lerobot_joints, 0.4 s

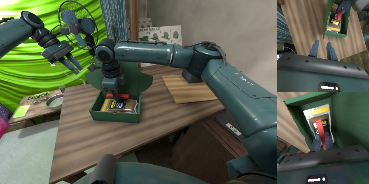R joints 94 14 -88 87 89 -93 1, 477 -13 106, 7 -3 -100, 95 -31 7, 16. L joints 99 17 -88 32 123 -100 -90, 602 142 193, -18 -49 -85, -94 35 -1, 26. Torso joints 341. Base. Head -14 41. Camera 111 -21 437, 73 -19 -66, -25 -97 0
{"right_j1.pos": 93.7, "right_j2.pos": 14.5, "right_j3.pos": -88.1, "right_j4.pos": 86.9, "right_j5.pos": 89.3, "right_j6.pos": -93.4, "right_j7.pos": 0.7, "right_grip.pos": 14, "left_j1.pos": 98.5, "left_j2.pos": 17.2, "left_j3.pos": -88.2, "left_j4.pos": 32.1, "left_j5.pos": 122.6, "left_j6.pos": -100.5, "left_j7.pos": -90.0, "left_grip.pos": 24, "t1.pos": 341.5, "forward.pos": 0.0, "left.pos": 0.0, "turn_left.pos": 0.0, "pan.pos": -14.4, "tilt.pos": 41.4}

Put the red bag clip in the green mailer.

{"right_j1.pos": 89.8, "right_j2.pos": 14.6, "right_j3.pos": -90.3, "right_j4.pos": 87.3, "right_j5.pos": 85.7, "right_j6.pos": -90.2, "right_j7.pos": 1.1, "right_grip.pos": 12, "left_j1.pos": 98.5, "left_j2.pos": 17.2, "left_j3.pos": -88.2, "left_j4.pos": 32.1, "left_j5.pos": 122.6, "left_j6.pos": -100.5, "left_j7.pos": -90.1, "left_grip.pos": 24, "t1.pos": 341.5, "forward.pos": 0.0, "left.pos": -0.1, "turn_left.pos": 0.0, "pan.pos": -14.3, "tilt.pos": 41.3}
